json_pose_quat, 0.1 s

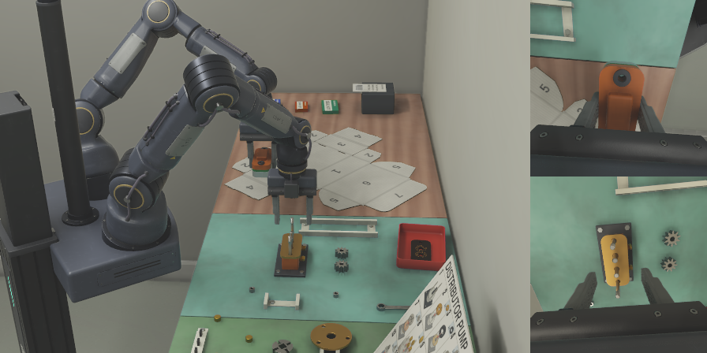R 394 -302 979, 0 -1 -100, 83 -56 0, 64. L 461 -35 998, 0 0 -100, -82 57 0, 48. Base. Camera -436 -1711 1911, 42 79 -45, 87 -49 -3
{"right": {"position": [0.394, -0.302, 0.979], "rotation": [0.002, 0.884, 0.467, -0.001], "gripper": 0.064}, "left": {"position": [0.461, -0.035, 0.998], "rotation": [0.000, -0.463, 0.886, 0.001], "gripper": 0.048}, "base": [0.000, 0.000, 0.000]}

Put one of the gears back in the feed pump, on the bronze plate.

{"right": {"position": [0.428, -0.316, 0.989], "rotation": [0.002, 0.885, 0.466, -0.002], "gripper": 0.043}, "left": {"position": [0.461, -0.035, 0.999], "gripper": 0.038}}
